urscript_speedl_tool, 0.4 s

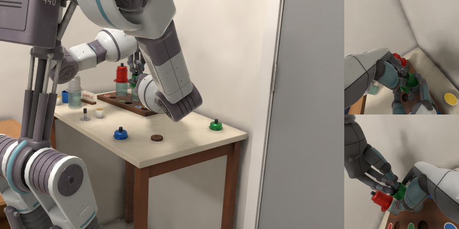R -134 466 1981, -61 25 75, 78 1 63, 38, tips 21 18 153, 22 98 155, 9 54 93. L -140 424 1983, 0 100 2, 63 2 -78, 3, tips 21 -45 153, 34 -68 155, 9 -68 154. Base. Camera 581, 1 30 95, 100 -4 0

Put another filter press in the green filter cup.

speedl(in_tool([0.000, 0.000, 0.000, 0.00, 0.00, 0.00]), a=5) # right
rq_move(183) # right
set_thumb([0.000, -0.005, 0.000]) # right
set_index([0.000, -0.015, 0.000]) # right
set_middle([0.000, 0.000, 0.000]) # right
speedl(in_tool([-0.001, -0.002, 0.004, -0.04, -0.02, 0.53]), a=5) # left
rq_move(255) # left
set_thumb([0.000, -0.002, 0.000]) # left
set_index([-0.002, 0.003, 0.000]) # left
set_middle([-0.002, 0.004, 0.000]) # left
set_base([0.000, 0.000, 0.000])
